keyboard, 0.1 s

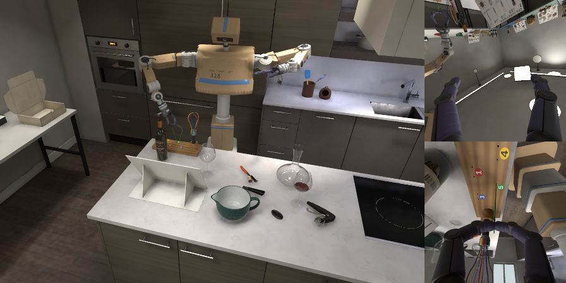R -245 1023 1817, 48 87 -14, 27 0 96, 0, tips 0 -8 130, 0 5 131. L 327 631 1780, -86 7 -51, 48 -20 -85, 126, tips 0 75 146, 0 -74 147. Base. Camera 1190, 1 53 85, 100 -2 0

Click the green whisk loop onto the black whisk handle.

R> r14 e1 thumb 0 1 0 index 0 -1 0
